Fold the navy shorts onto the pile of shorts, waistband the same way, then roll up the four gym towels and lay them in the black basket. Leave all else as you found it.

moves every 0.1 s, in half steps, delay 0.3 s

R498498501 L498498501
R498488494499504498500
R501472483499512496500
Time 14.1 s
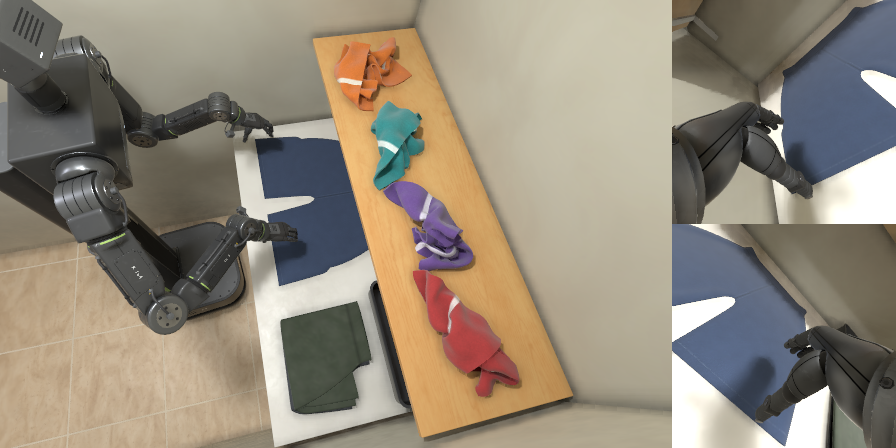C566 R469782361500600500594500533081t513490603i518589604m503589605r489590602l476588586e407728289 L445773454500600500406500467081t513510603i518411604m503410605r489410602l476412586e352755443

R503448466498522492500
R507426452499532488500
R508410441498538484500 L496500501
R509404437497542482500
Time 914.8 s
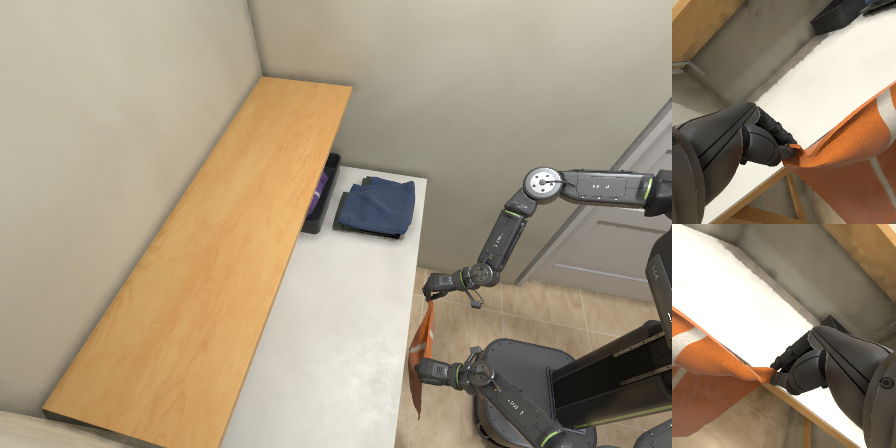C554 R569770369478597497404479520000t513528605i521540605m506539606r491536547l482535543e639686413 L555769313482597513594521473000t512467604i520460605m505462605r492464547l482465542e614687247

hold
hold
L501498499
hold
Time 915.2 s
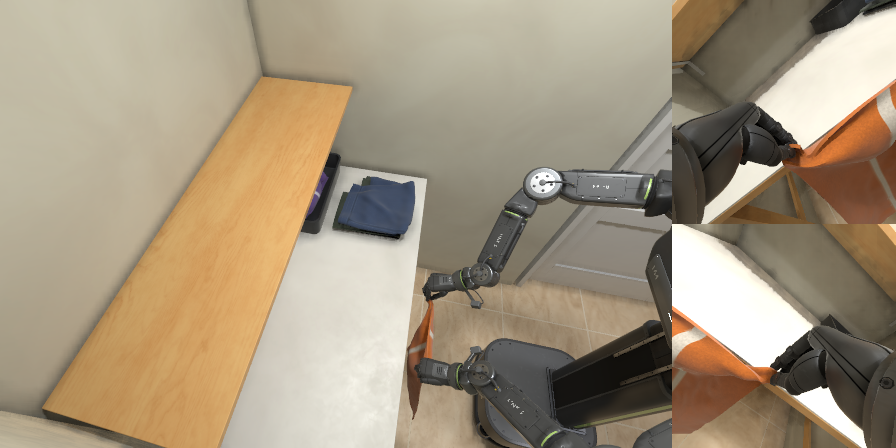C554 R569770369478597497404479520000t513528605i521540605m506539606r491536547l482535543e639686413 L555770313482598512594521473000t512467604i520460605m505462605r492464547l482465542e614687247

hold
hold
hold
hold
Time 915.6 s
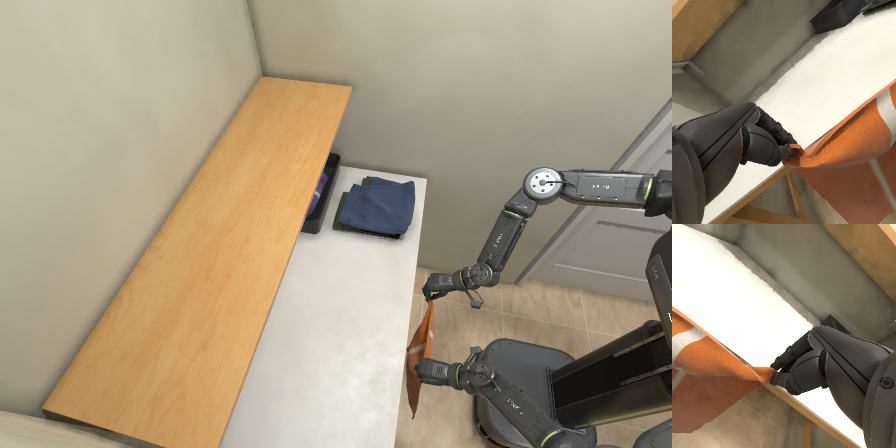C554 R569770369478597497404479520000t513528605i521540605m506539606r491536547l482535543e639686413 L555770313482598512594521473000t512467604i520460605m505462605r492464547l482465542e614687247

hold
hold
hold
Re506512503
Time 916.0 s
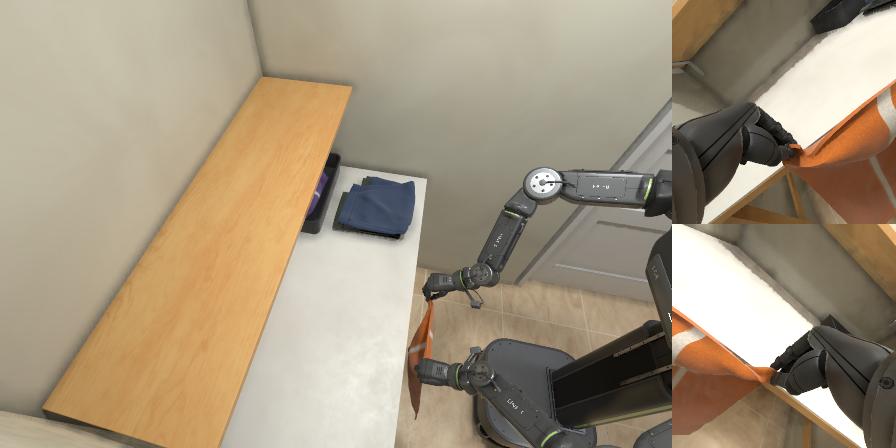C554 R569770369478597497404479520000t513528605i521540605m506539606r491536547l482535543e639686413 L555770313482598512594521473000t512467604i520460605m505462605r492464547l482465542e614687247

R503498500e523542514
Re540568520
Re550584519
R503500503500500500500e556590511
Re558592501
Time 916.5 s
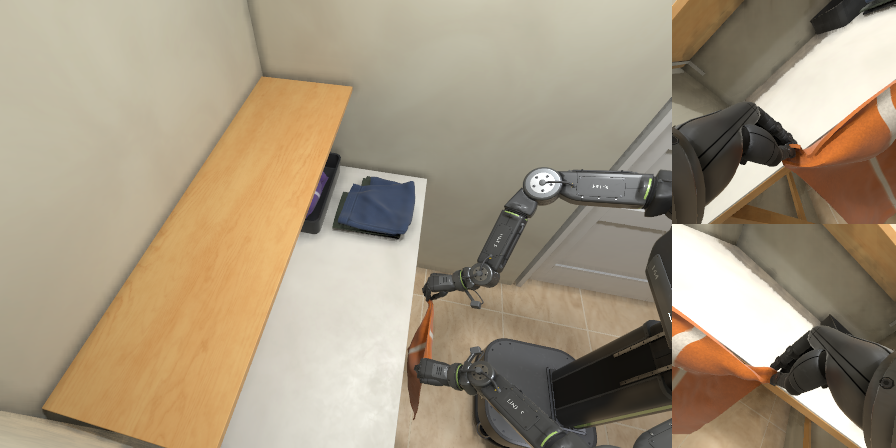C554 R569770369478597497404479520000t513528605i521540605m506539606r491536547l482535543e640688414 L555770313482598512594521473000t512467604i520460605m505462605r492464547l482465542e614687247

Re560592491
Re560590480
R501498504e559586470
Re558582460
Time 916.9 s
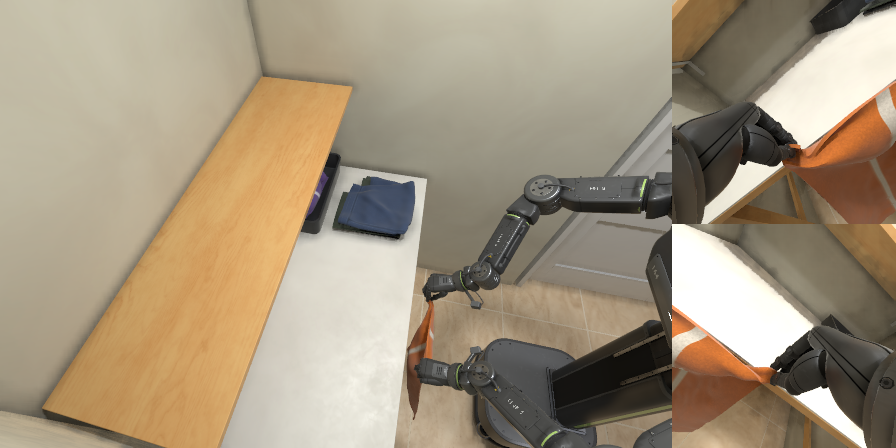C554 R569770368479598497404480520000t513528605i521540605m506539606r491536547l482535543e649701416 L555769313482598512594521473000t512467604i520460605m505462605r492464547l482465542e614687247

Re558578447
R503500503e557576437
Re551566434
R504502504
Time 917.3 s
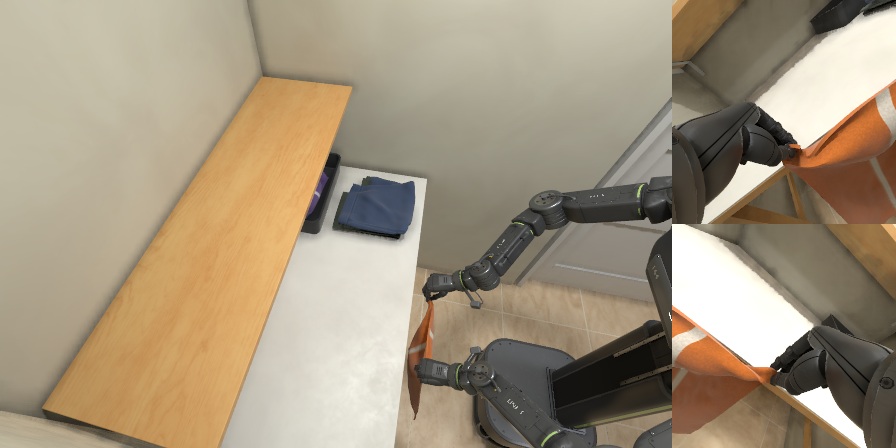C554 R568769368479598497404480520000t513528605i521540605m506539606r491536547l482535543e658715412 L555770313482598512594521473000t512467604i520460605m505462605r492464547l482465542e614687247

hold
hold
hold
hold
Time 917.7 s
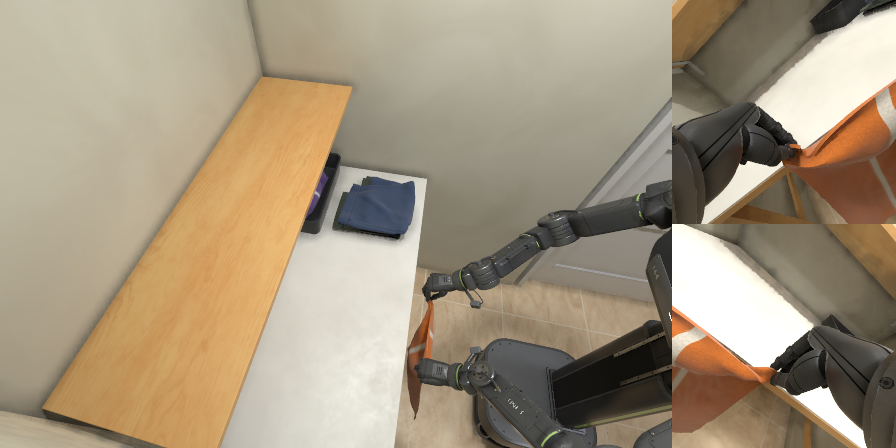C554 R569770369479598497404480520000t513528605i521540605m506539606r491536547l482535543e667726403 L555770313482598512594521473000t512467604i520460605m505462605r492464547l482465542e614687247

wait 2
Le509516495
Le522538485
L503498500e536556478
Le543568479
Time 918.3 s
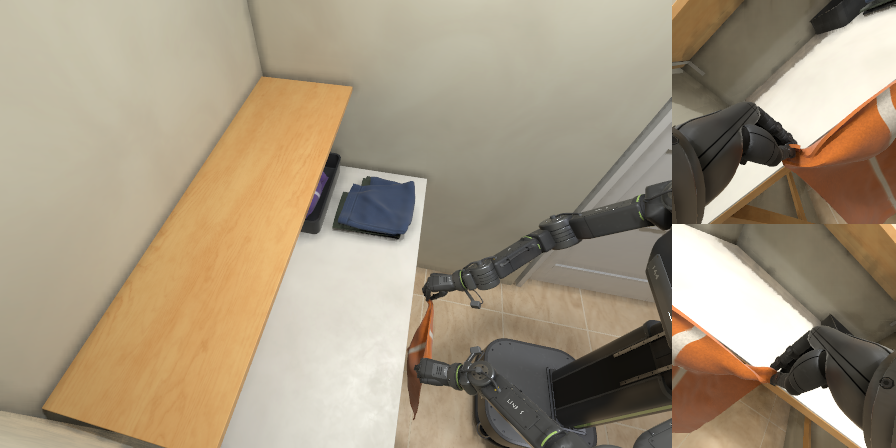C554 R569770369478598497404479520000t513528605i521540605m506539606r491536547l482535543e667727402 L555770313482598512594521473000t512467604i520460605m505462605r492464547l482465542e614687247

L501498499500500500500e547572484
L501498499e550574492
Le552576498
Le554576505
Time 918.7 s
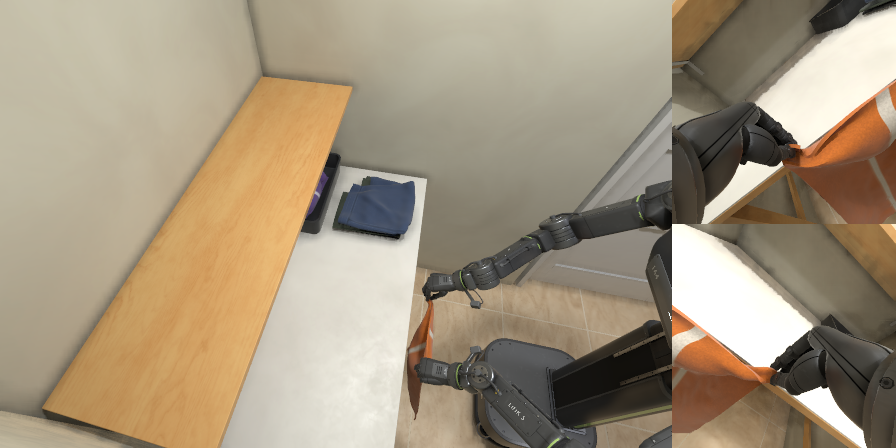C554 R569770369478598497404479520000t513528605i521540605m506539606r491536547l482535543e667727402 L555769313482598512594521473000t512467604i520460605m505462605r492464547l482465542e618694244

Le555576512
L501498499e557576521
Le558576531
Le561576540
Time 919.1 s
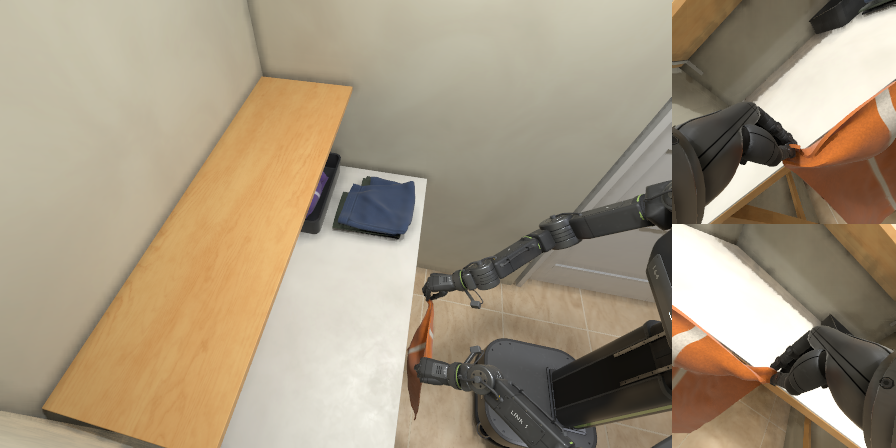C554 R569770369478598497404479520000t513528605i521540605m506539606r491536547l482535543e667727402 L555769313483598512594520472000t512467604i520460605m505462605r492464547l482465542e627706243

L501498499e561574549
Le549558545
L503500497
hold
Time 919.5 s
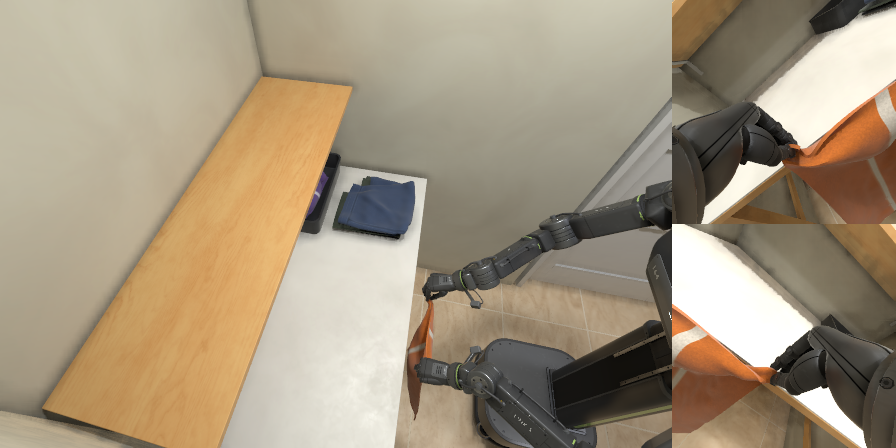C554 R569770369478598497404479520000t513528605i521540605m506539606r491536547l482535543e667727402 L555769313483598513594520472000t512467604i520460605m505462605r492464547l482465542e636718247

hold
hold
hold
hold
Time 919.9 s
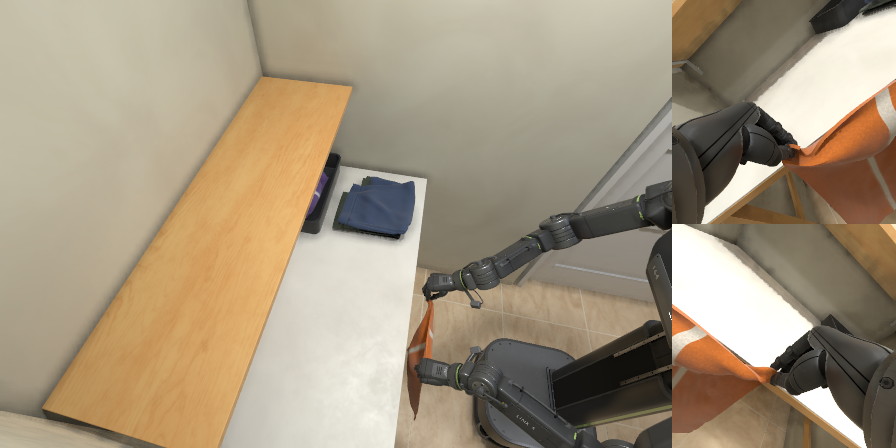C554 R569770369478598497404479520000t513528605i521540605m506539606r491536547l482535543e667727402 L555769313483598513594520473000t512466604i520460605m505462605r492464547l482465542e642725252

hold
B503500500
B508500500
B515500500
B520500500
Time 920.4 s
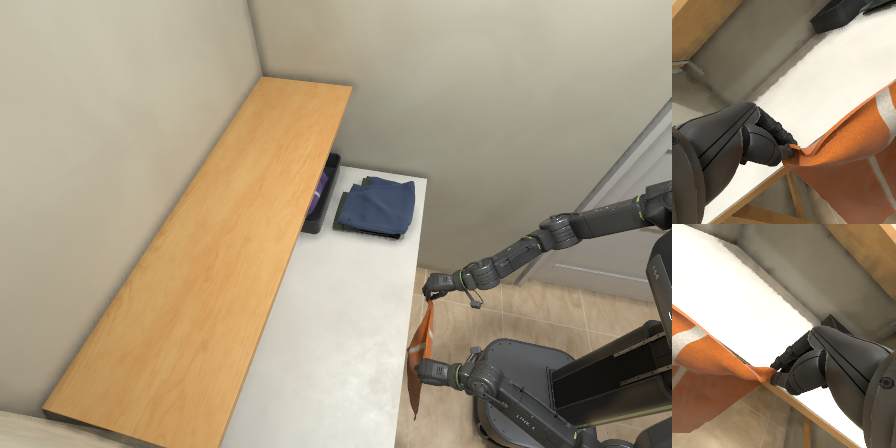C554 R569770369478598497404479520000t513528605i521540605m506539606r491536547l482535543e667727402 L555769313482598512594521473000t512466604i520460605m505462605r492464547l482465542e642725252

B526500500
B531500500
B536500500
B541500500
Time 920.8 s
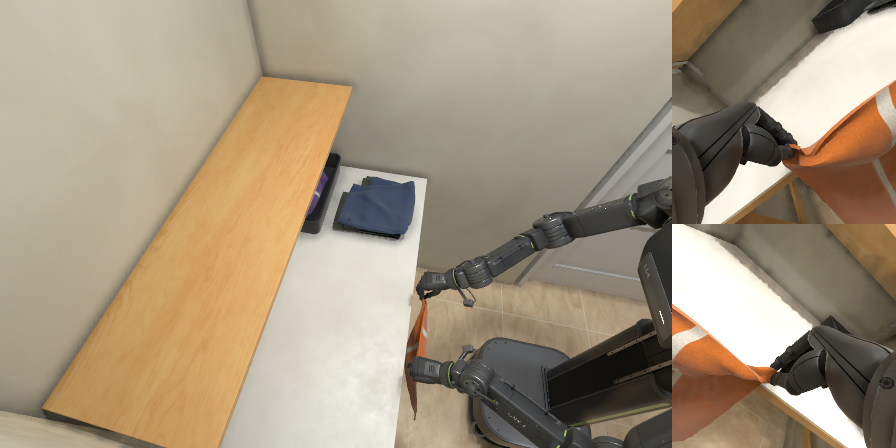C554 R562770370478598497404479520000t513528605i521540605m506539606r491536547l482535543e662727403 L549770314482598513594521473000t512466604i520460605m505462605r492464547l482465542e637725253

B545500499
B549500499
B553500500
B556500500
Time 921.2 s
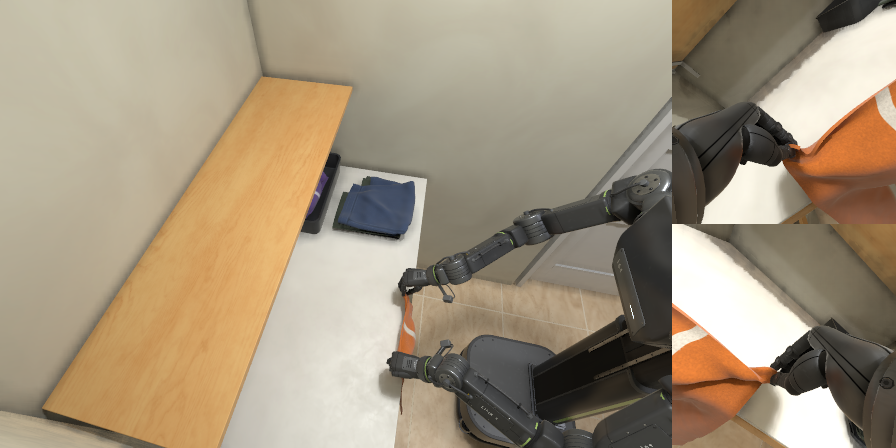C554 R547770374478597497404479520000t513528605i521540605m506539606r491536547l482535543e648727407 L534769318482598513594521473000t512466604i520460605m505462605r492464547l482465542e623725256

B558500500
B560500500
B561500500
B562500499
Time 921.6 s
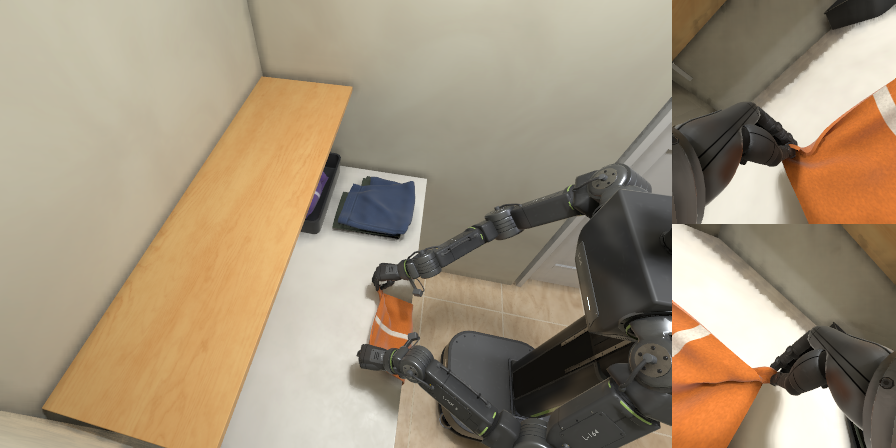C554 R526770379478598497404479520000t513528605i521540605m506539606r491536547l482535543e627727412 L512770323482598513594521472000t512466604i520460605m505462605r492464547l482465542e602725262

B563500499
B563500500
B562500500
B560500500
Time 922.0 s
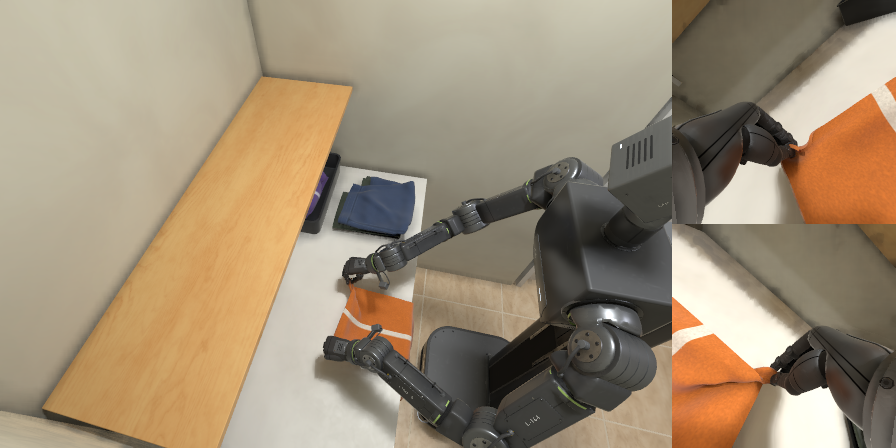C554 R501770386478598497404479520000t513528605i521540605m506539606r491536547l482535543e603727418 L487769329482598513594521472000t512466604i520460605m505462605r492464547l482465542e577725267

B558500500
B556500500
B553500499
B549500499
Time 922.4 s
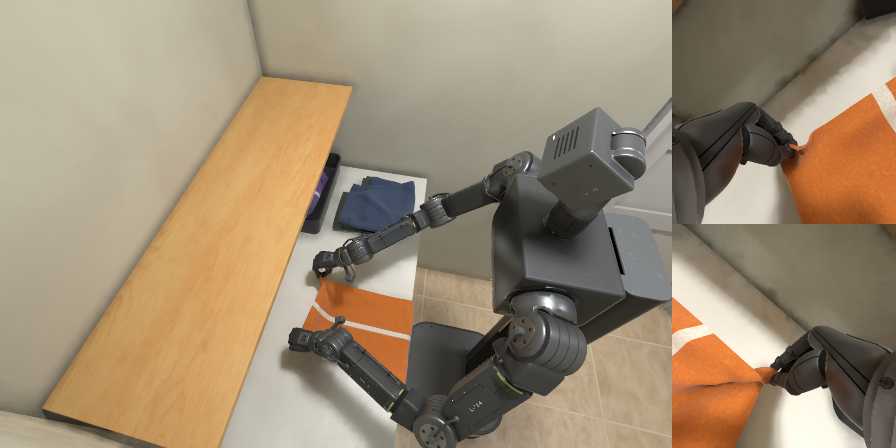C554 R476770392478598497404479520000t513528605i521540605m506539606r491536547l482535543e578727424 L462770335482598512594520472000t512466604i520460605m505462605r492464547l482465542e552725273

B545501500
B542501500
B537500500
B532499500
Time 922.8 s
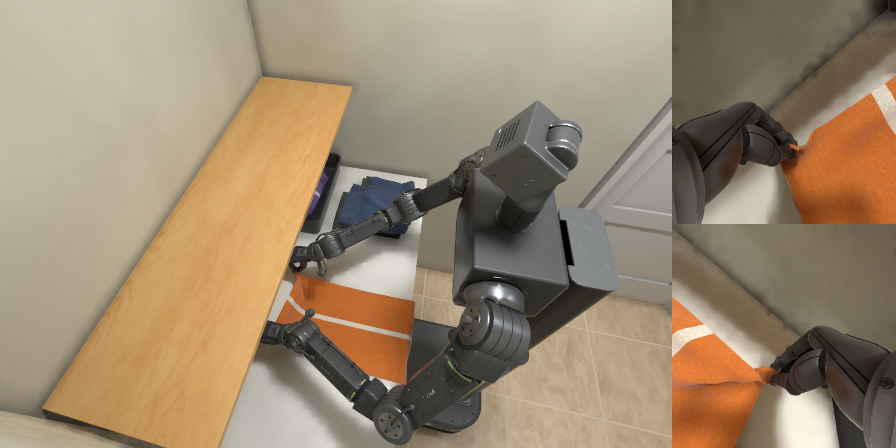C554 R455770397478598497404479520000t513528605i521540605m506539606r491536547l482535543e557727429 L441770341482598512594520472000t512466604i520460605m505462605r492464547l482465542e531725279

B526500500
L504496502 B521500500
B515500500
B509500500
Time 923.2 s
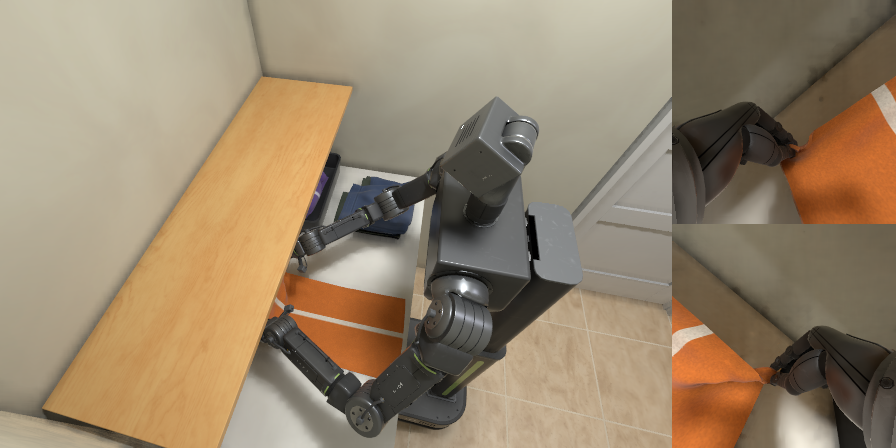C554 R441770400478598497404479520000t513528605i521540605m506539606r491536547l482535543e541727433 L427770344482598513594520472000t512466604i520460605m505462605r492464547l482465542e516725282

hold
hold
hold
hold
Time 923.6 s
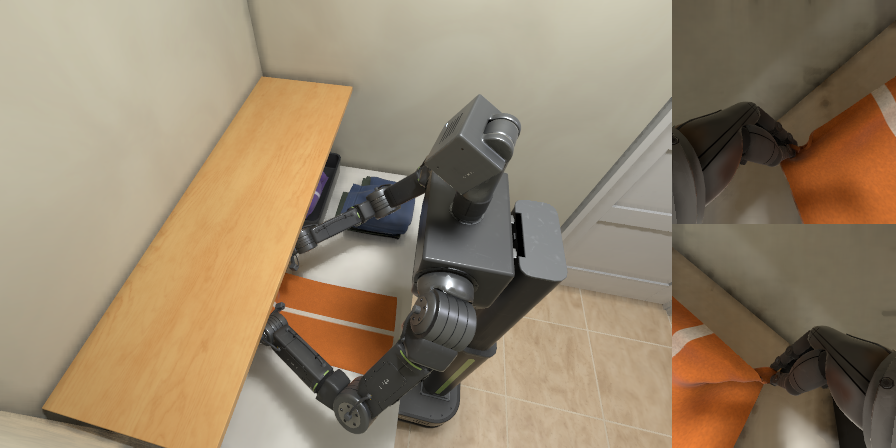C554 R435770402478598497404479520000t513528605i521540605m506539606r491536547l482535543e535727435 L422770345482598512594520472000t512466604i520460605m505462605r492464547l482465542e509725284

hold
hold
hold
R510498496501500507500 L510498496502500509500
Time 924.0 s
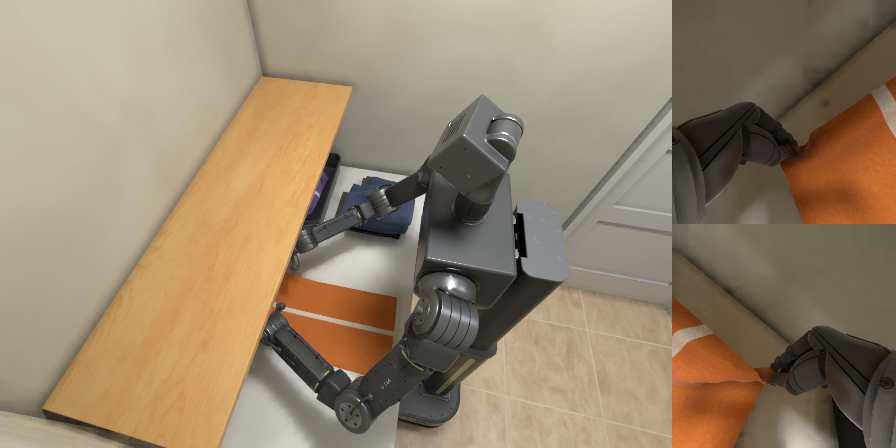C554 R436770401478597497404479520000t513528605i521540605m506539606r491536547l482535543e535727435 L422769345482598513594521472000t512466604i520460605m505462605r492464547l482465542e509725284

R516498494502500517500 L516498491505498517500
R525498488506502530500 L526500484509496527500
R530500483508502539500 L531502480511496536500
R535508482508504541500 L536508478512496540500
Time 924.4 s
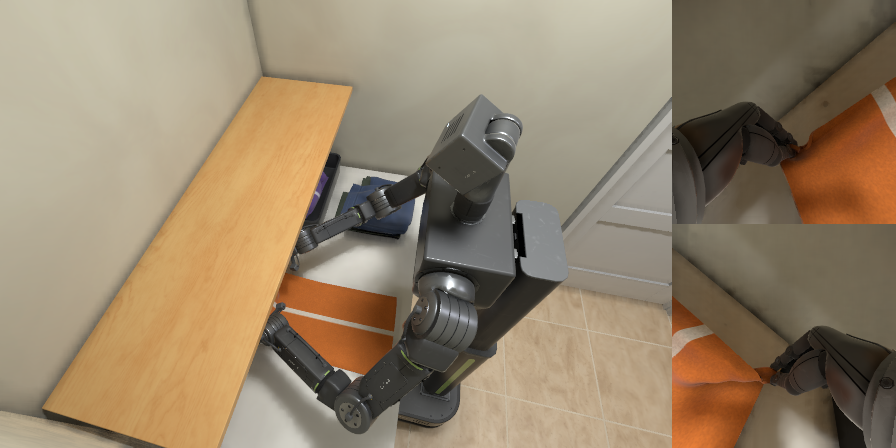C554 R436770401477597497405478520000t513528605i521540605m506539606r491536547l482535543e535727435 L422769345481597513593522472000t512466604i520460605m505462605r492464547l482465542e509725284

R536514480508504541500 L538514479512498543500
R536520483507502540500 L536520480511498539500
R535524485507502537500 L535524482510498537500
R533528486507502531500e544520474 L536528483509496530500
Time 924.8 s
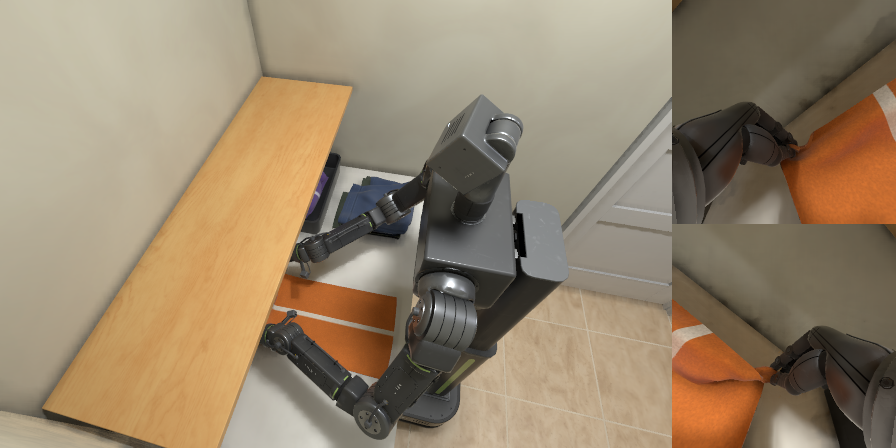C554 R440770399458591502411459520000t513528605i521541605m506539606r491536547l482535543e543732433 L426770342463591518588541476000t512466604i520460605m505462605r492464547l482465542e520730282

R532530487505502526500e534514477 L535530485507496526500
R533530489503500521500 L535532487505498520500
R532528490502500517500i490478487 L533532489504498516500
R530530491 L532532490
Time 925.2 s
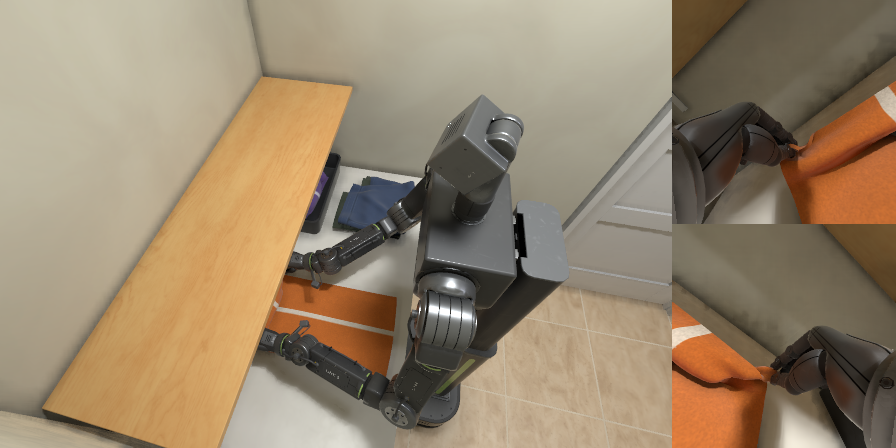C554 R444774396442581506421442520000t513529605i521541605m506539606r491536547l482535543e552736427 L431773339446581523579558480000t512466604i520460605m505462605r492464547l482465542e535736287

R529528493 L530530491
R527524494 L529524493
R527518494 L527520494
R523512495 L523514495
